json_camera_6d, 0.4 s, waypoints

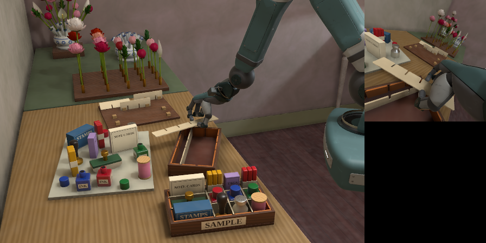R 41 11 1303, -30 92 27, -53 -39 75, 17, tips 17 24 107, 17 68 108, 6 45 63. Base. Camera 637, -2 -90 -44
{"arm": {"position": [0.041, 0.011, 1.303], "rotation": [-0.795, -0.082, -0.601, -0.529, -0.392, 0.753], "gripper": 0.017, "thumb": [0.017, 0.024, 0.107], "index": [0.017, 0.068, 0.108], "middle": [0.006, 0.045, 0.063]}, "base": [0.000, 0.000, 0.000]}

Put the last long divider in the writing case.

{"arm": {"position": [0.033, 0.032, 1.274], "rotation": [-0.764, -0.081, -0.640, -0.571, -0.377, 0.729], "gripper": 0.002, "thumb": [0.017, 0.028, 0.105], "index": [0.018, 0.062, 0.106], "middle": [0.006, 0.045, 0.063]}, "base": [0.000, 0.000, -0.001]}
